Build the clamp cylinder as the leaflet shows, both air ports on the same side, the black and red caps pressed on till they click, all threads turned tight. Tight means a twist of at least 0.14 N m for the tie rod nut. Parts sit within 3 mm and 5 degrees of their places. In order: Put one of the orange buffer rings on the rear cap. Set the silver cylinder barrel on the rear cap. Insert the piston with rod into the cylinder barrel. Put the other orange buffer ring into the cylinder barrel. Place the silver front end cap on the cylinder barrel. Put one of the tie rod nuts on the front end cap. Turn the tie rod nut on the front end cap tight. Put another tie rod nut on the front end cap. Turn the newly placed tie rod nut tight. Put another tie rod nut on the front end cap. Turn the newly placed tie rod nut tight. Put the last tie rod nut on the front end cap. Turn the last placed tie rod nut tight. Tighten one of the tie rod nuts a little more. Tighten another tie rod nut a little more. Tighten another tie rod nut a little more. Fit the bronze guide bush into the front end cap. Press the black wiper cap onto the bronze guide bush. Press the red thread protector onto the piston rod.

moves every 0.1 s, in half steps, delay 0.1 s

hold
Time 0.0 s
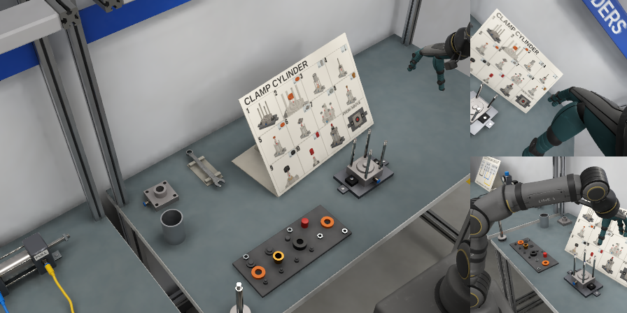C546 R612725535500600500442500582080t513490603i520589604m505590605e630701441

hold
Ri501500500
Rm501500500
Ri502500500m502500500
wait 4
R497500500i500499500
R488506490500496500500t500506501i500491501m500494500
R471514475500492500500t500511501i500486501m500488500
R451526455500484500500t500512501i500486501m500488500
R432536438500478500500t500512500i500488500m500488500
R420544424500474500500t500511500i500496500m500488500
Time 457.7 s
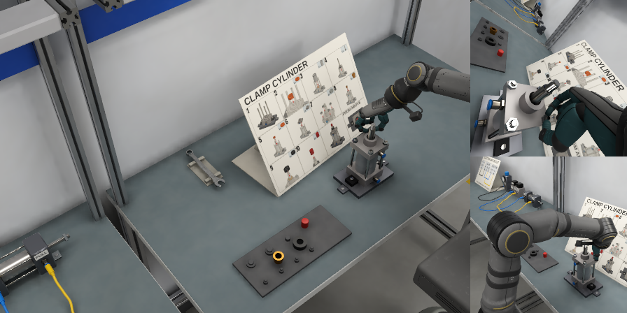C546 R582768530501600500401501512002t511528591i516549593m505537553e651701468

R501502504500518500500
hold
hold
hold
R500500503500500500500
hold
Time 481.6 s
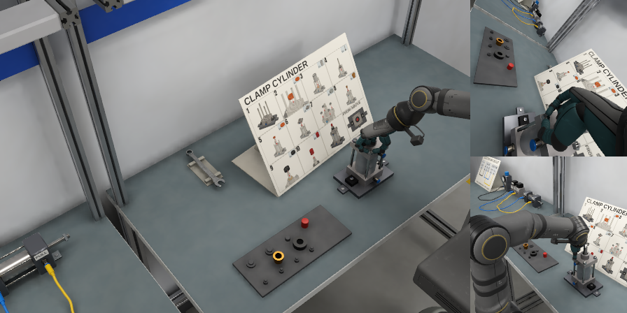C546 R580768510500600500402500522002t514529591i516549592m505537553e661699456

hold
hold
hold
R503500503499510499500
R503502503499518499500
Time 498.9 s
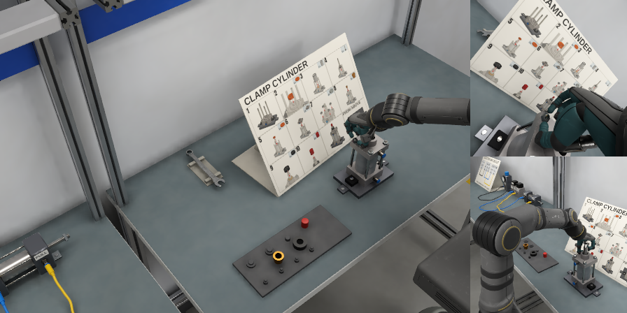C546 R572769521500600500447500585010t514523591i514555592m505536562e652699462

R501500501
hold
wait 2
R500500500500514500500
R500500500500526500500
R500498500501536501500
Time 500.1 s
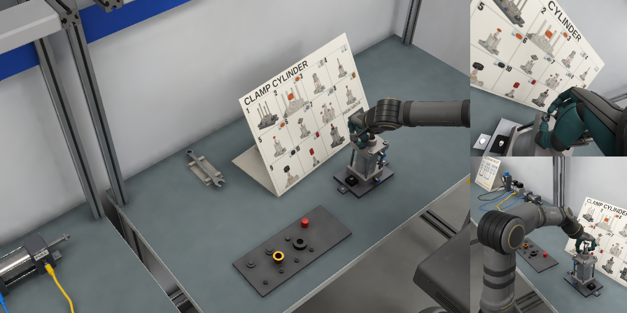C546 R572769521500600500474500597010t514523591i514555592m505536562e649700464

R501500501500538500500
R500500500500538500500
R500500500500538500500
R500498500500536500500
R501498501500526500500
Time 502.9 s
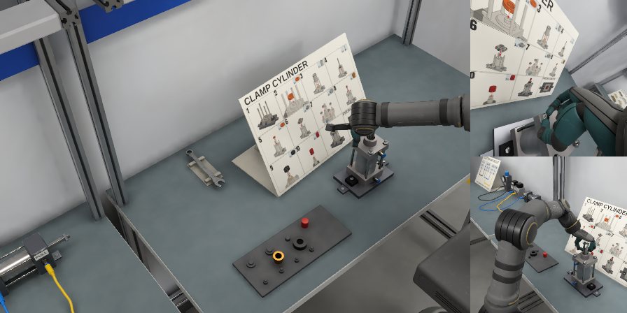C546 R572768521500600500526500596001t514528590i515549592m506537554e641703470

R501502501500530500500
R503502500500520500500
hold
hold
hold
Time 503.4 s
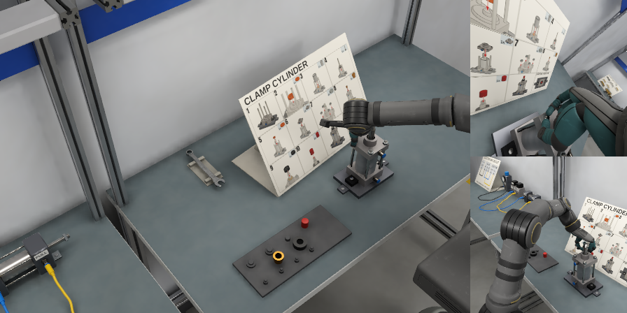C546 R572768521499600500541500591002t513529590i515549592m506537553e637705472

R503502500499512499500
R503502500499520499500
R501502499500528500500
R501502499500526500500
R503502500500518500500
hold
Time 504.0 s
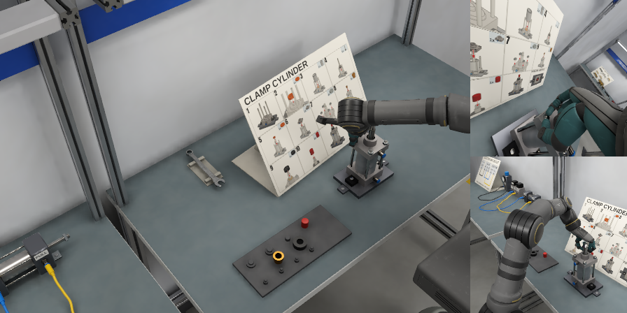C546 R572768521500600500553500585002t513529590i515549593m506537553e634707473

R503502500500504500500
hold
hold
R501500501500500500500
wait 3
Rt505522485i505477481m500500499
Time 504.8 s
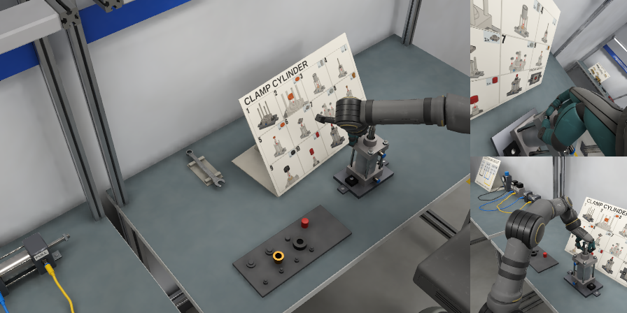C546 R572768521500600500555500583002t513529590i515549593m506537553e633707473

Rt502510495i502489494
Rt500499500i500501500m500500501
Rm500500501
Rt500498500i499502500
Rt500497500i499503500
Rt500495500i499505500
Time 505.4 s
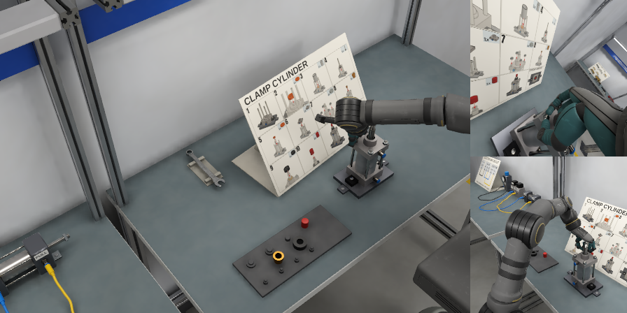C546 R572768521500600500556500583004t513527590i516551593m506537554e633707474

Rt500495500i499506499m500499504
Ri499504499m500499506
Rt501499500m500499506
Rm500500505
hold
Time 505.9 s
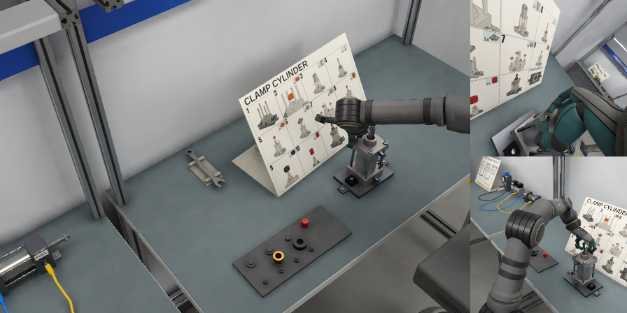C546 R572768521500600500556500583011t514522590i514556592m505536559e633707474

Ri500499500
Rm500500501
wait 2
R501500499499486499500
R501502499499472499500
R503502497500462500500
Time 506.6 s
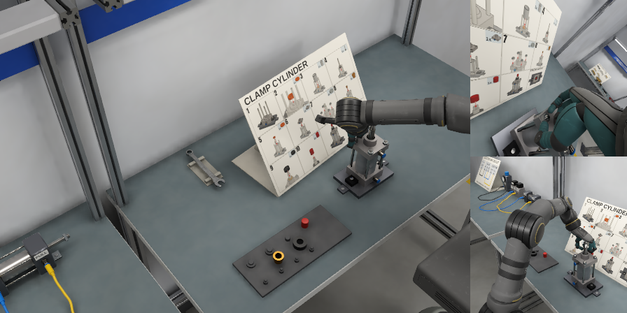C546 R572768521500600500552500585010t514523590i514556592m506536562e633707473

R503500500500458500500
R501500501500458500500
R501500504500458500500
R500500503499458501500
R503498503499458501500
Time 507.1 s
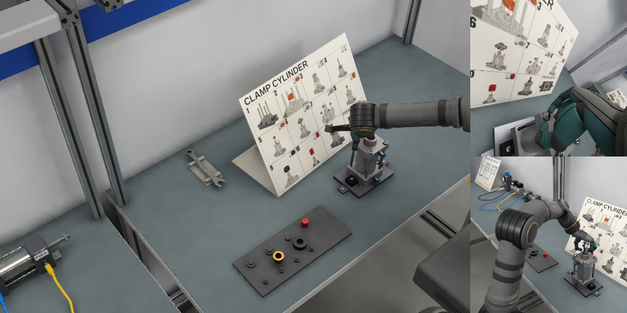C546 R572769520501600500522500597010t514523590i514556592m506536562e640703470

R501498501499458501500
R501500501500458500500
R500500503500458500500
R500500503500458500500
R500500503500458500500
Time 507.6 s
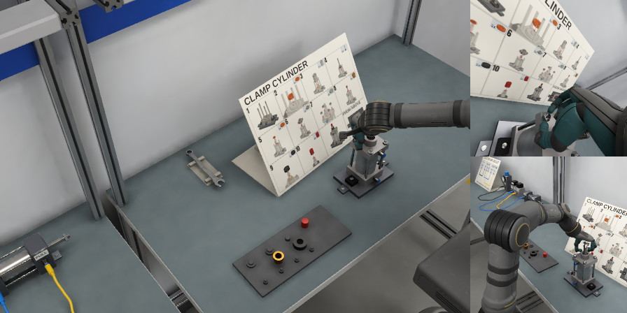C546 R572769521500600500489500599010t514523590i514556592m506536562e646701466

R500500503500458500500
R501498504500458500500
R500500503499458501500
R500500503499458501500
R501500501499460501500
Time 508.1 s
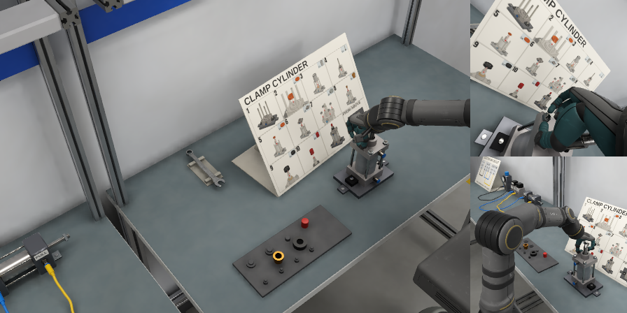C546 R572769521500600500458500591010t514523590i514556592m506536562e651700462

R500498503500474500500
R501500501500488500500
hold
R501500501
hold
Rt500502500i500497500
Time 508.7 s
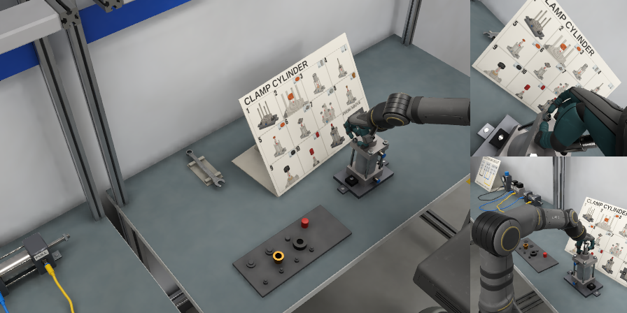C546 R572769521500600500445500583010t514523590i514556592m506536562e653699461

R500498503t500505500i500495500
hold
R500498503i500495500
R500498503i501495500
Rt500501500i500499499
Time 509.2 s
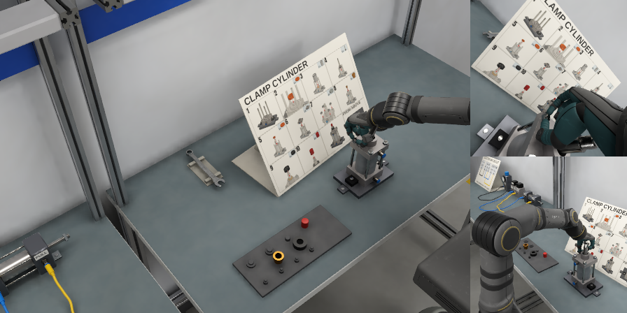C546 R572768521500600500445500583003t514527590i515550592m506536562e652699461

Rt500501498i501495497
Rt502512493i503486491m500500498
Rt503518489i505481487m500500497
Rt503519489
Rt503521488i505479486m500500497
Rt503521487i505479485m500500497
Rt503522486i505478484
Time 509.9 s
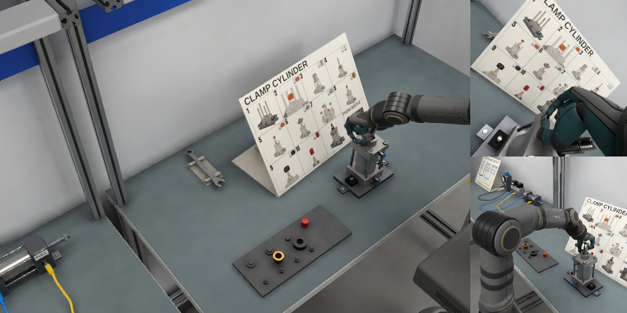C546 R572768521500600500445500583002t514528590i515549592m506536558e652699462

Ri505478482m500500497
Rt504523485
Rt504523484i506477481
Rm500501498
Rt504524483i506477480
hold
R500502500500508500500t504525482i506476479
R500502500500518500500
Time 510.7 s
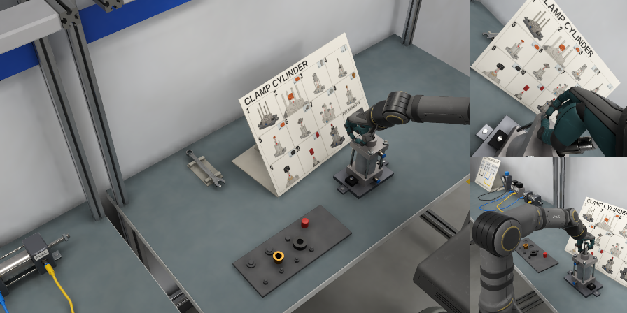C546 R572768521500600500445500583002t514528591i515549593m506537554e652699462

R500502500500526500500
R500502500500528500500
R503502500500528500500t505525481i506475478m500501499
R503502500500528500500
R503502500500530500500
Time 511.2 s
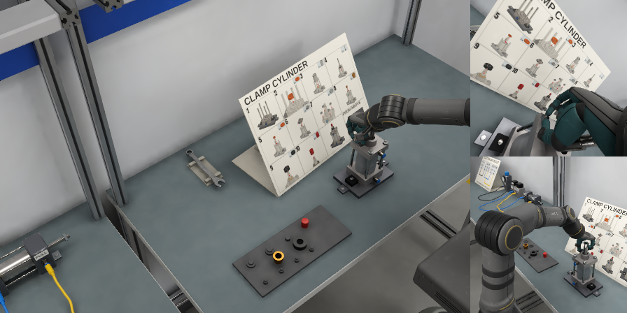C546 R572768521500600500461500592002t513528591i516549593m506538553e651700462

R503502500500528500500
R503502500500520500500
hold
hold
hold
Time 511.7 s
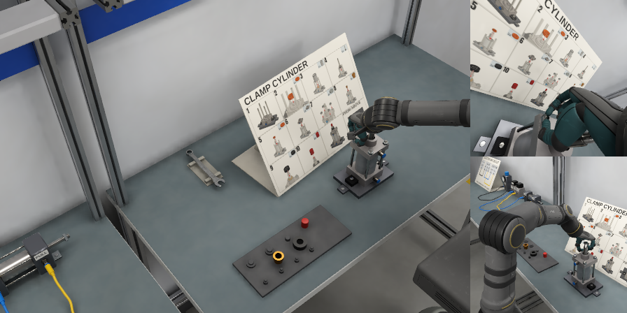C546 R571768521500600500475500597002t512528591i516549593m506538553e649700464

R503504500500510500500
R503504500500518500500
R503504500500524500500
R503504500499526499500
hold
hold
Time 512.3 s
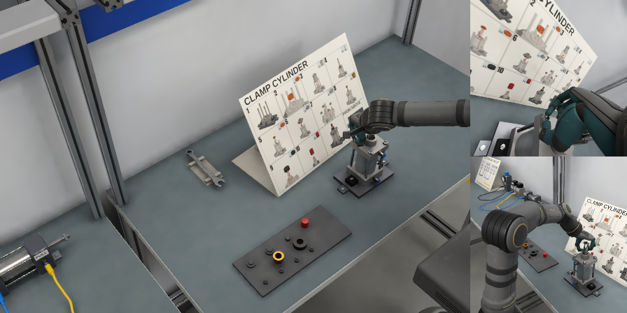C546 R571768521500600500486500599003t511528591i516549593m506538553e647701465

R503504500500504500500
hold
hold
R501500501500500500500t508525480i506475477
hold
hold
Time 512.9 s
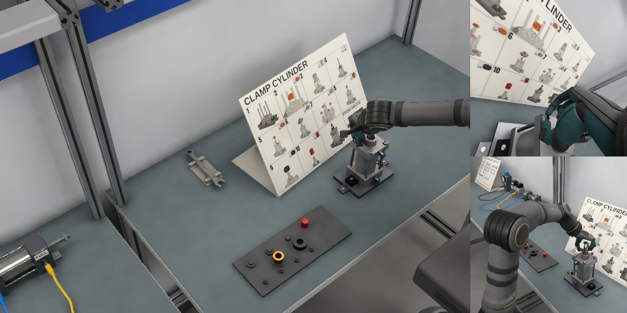C546 R571768521500600500490500600003t511528591i516549593m506538553e647701465

hold
R501500501500500500500
hold
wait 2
Rt509525481i506476478
Rt505513493i502486492
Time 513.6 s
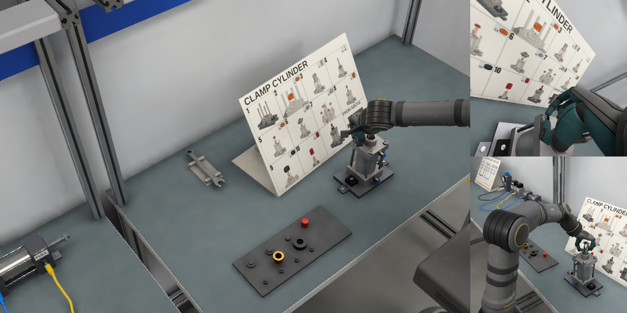C546 R571768521500600500489500599003t511528591i516549593m506538553e647701465

Rt500499500i500499500
Ri500501500
Rt499498500i499502500
Rt500497500i500503500
Rt500496500i500504500
Rt501495500i499506499m500499504
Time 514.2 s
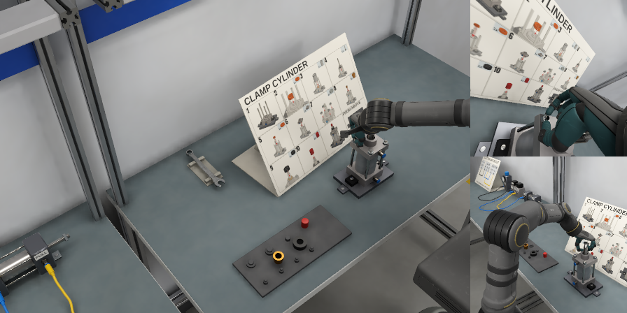C546 R571768521500600500490500599005t511526591i515551593m506538553e647701465

Rt502497500m500498506
Ri499503499m500498506
Rt502500500i500500499m500499506
hold
hold
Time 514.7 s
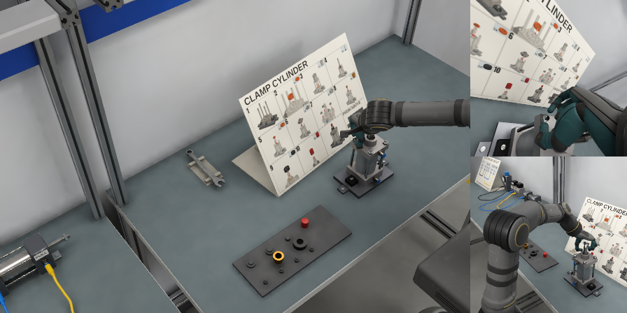C546 R571768521500600500490500599011t513522591i515556592m506536559e647701465

R503496500500514500500
R506494500500526500500
R504490499500534500500
R503486500500532500500
R501474501500522500500m500500501
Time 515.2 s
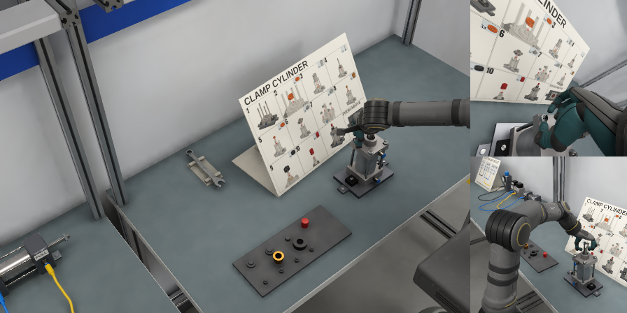C546 R572767521500600500502500600010t514523591i515556591m506536562e645701466

R501458501
R501434501
R504416502
R517416501
R536430497
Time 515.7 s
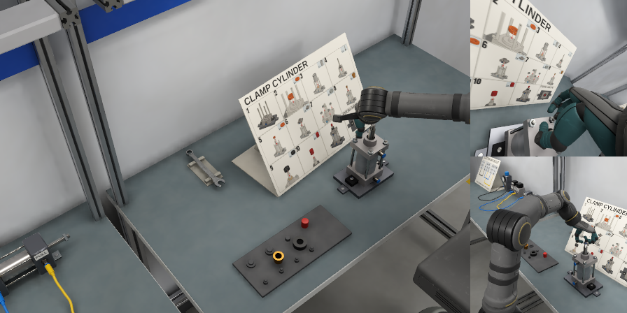C546 R572756521500600500512500599010t514523591i515556591m506536562e645701466

R563454494
R581476493500502500500
R584496494
R572514496
R548544496
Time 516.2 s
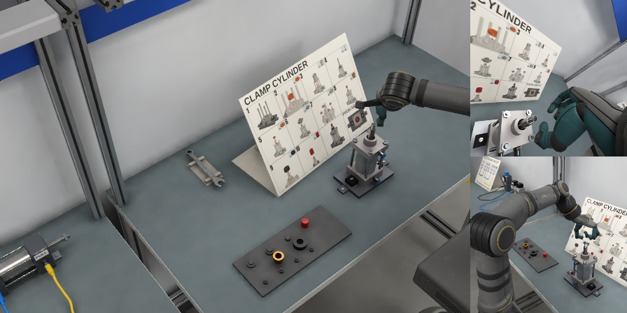C546 R585746519499600500512500599010t514523591i515556591m506536563e655699457

R527572500
R511590500
R501592501
R500576500
R500556500
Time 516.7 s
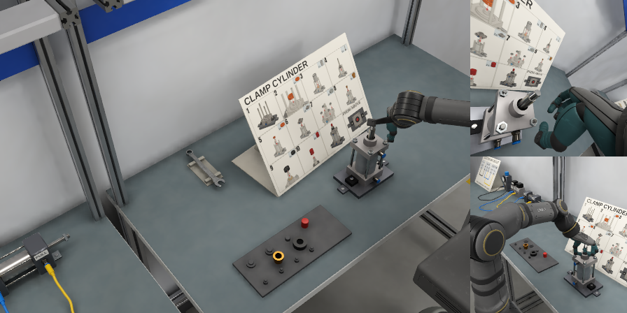C546 R592761518500600500512500599010t514523591i515556591m506536563e659699454

R501530501
R500514503
hold
hold
hold
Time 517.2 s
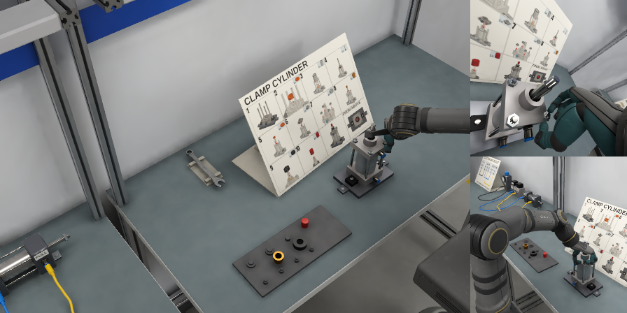C546 R592769518500600500512500599010t514523591i515556591m506536563e657699456

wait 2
R500498503500492500500
R498498504500486500500
R500498506499480499500
R500498503499480499500
R500498503500486500500
hold
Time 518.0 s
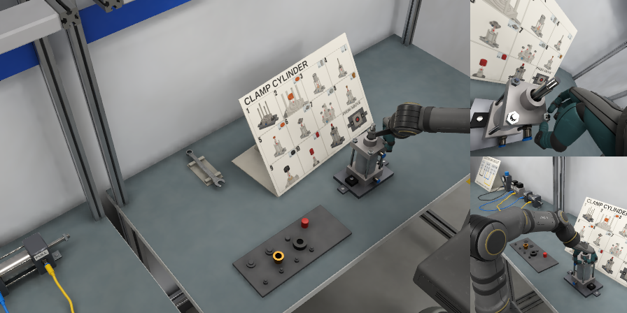C546 R592769519501600500502500600010t514523591i515556591m506536563e658699455

hold
R501500501
hold
Rt500503500i500498500
Rt500505500i500495500
hold
Ri500495500
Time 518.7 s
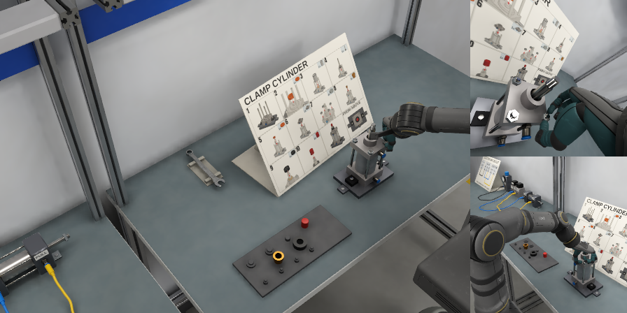C546 R592768519500600500499500600006t514526591i515553591m506536563e659699454

Ri500495500
Rt500501500i500501500
Rt500502500i500501500
Rt501503497i501494497m500500499
Rt502513492i503484491m500500498
Rt503521485i505477483m500500497
Rt504524483i506476480m500500497
Ri506475479m500500497
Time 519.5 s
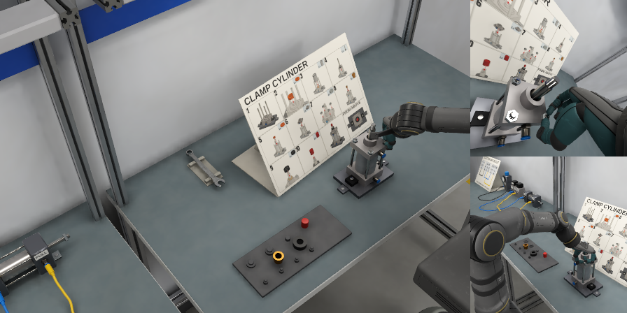C546 R592768519500600500499500600002t515528590i516550592m506536561e659699454

Rt504525482m500500497
hold
Rm500500497
hold
hold
R499502501500510500500m500500498
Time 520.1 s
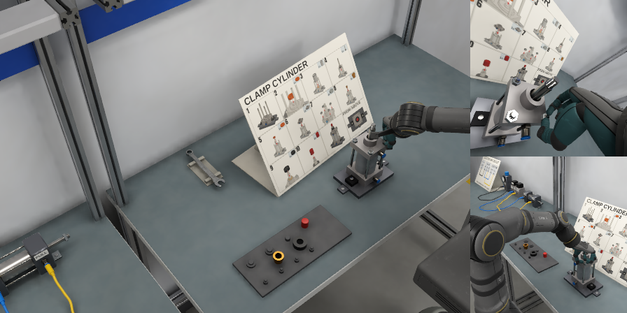C546 R592768519500600500499500600001t515529590i515550592m506536556e659699454

R500502500500520500500
R500502500500528500500
R500502500499530499500m500501499
R500502500499530499500
R500502500500530500500
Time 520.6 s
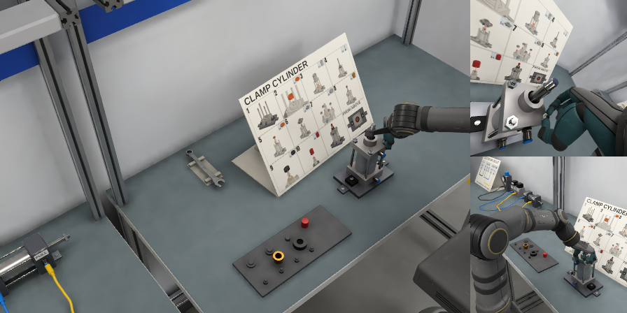C546 R592768519500600500513500599001t513529590i515550592m506536554e657699456

R503502500500522500500
R503502500
hold
hold
R503502500500512500500
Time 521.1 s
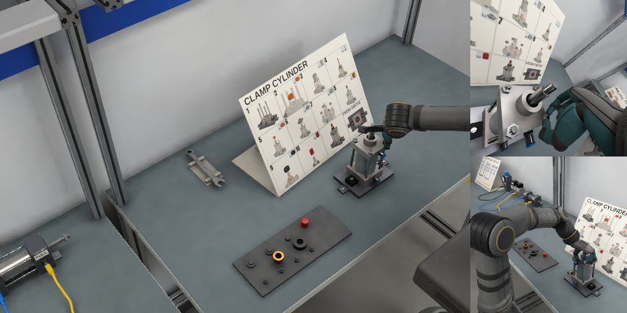C546 R591768519500600500526500597002t512529591i515550593m506537553e654699458

R503502500500520500500
R503502500500518500500
hold
hold
hold
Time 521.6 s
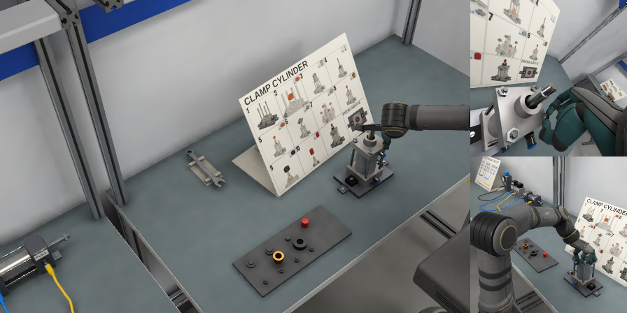C546 R591768519500600500534500594002t512529591i515550593m506537553e653699460

R501500501500500500500
hold
hold
hold
R501500501500500500500
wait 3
Rt506519488i505480485
Rt502506497i501493497
Rt500499500i500501500
Rt500498500i500502500
Rt500498500i500503500
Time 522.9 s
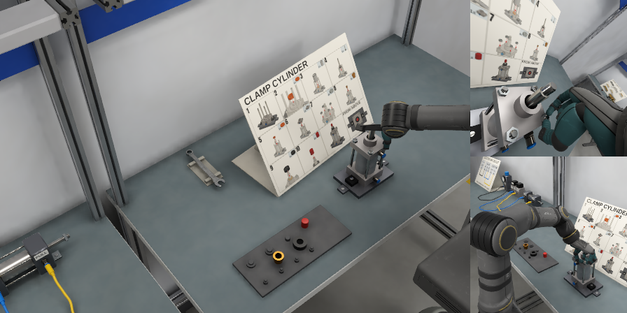C546 R592768519500600500533500594002t512528591i515550593m506537553e653699459

Rt500497500i500503500
Rt500494500i499506500m500500502
Rt501495500i499504500m500500505
Rt502497500i500502499m500499506
Ri500500499m500499506
Rm500500505
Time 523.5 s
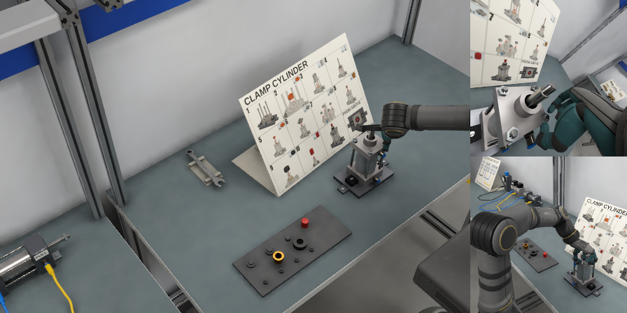C546 R592768519500600500533500594011t513522591i514556592m506537557e653699460

Rt501501500
hold
hold
R500496500499490499500
R500494500499478499500
